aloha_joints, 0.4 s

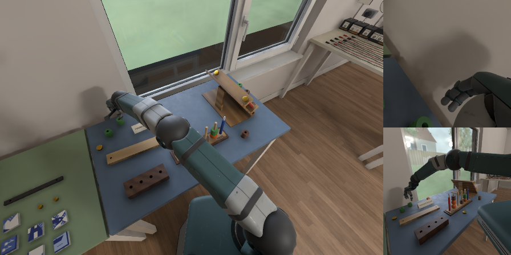R joints -54 69 44 23 0, 524 665 866, 8 10 -99, 58 80 13, 52, tips 15 13 124, 24 80 125, 6 81 125. Torso joints 588. Base. Camera 12 183 1530, 58 8 -81, 13 -99 0
[-0.943, 1.200, 0.765, 0.401, 0.001, 0.55, 0.015, 0.013, 0.124, 0.024, 0.080, 0.125, 0.006, 0.081, 0.125, 0.588, 0.000, 0.000, 0.000]

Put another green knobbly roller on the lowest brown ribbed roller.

[-0.945, 1.251, 0.723, 0.384, 0.004, 0.55, 0.015, 0.013, 0.124, 0.024, 0.080, 0.125, 0.006, 0.081, 0.125, 0.588, 0.000, 0.000, 0.000]
